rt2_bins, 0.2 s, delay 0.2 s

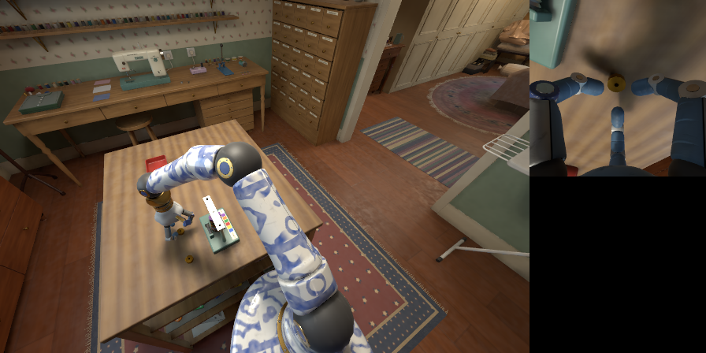R 483 337 34, 0 0 -100, -25 97 0, 38, tips 0 -27 133, 23 13 132, -23 13 132. Base. Camera 17 129 720, 67 -19 -72, -28 -96 0

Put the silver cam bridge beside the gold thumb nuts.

0 128 128 129 128 128 128 186 128 128 128 128 128 128 128 128 128 128 128 128
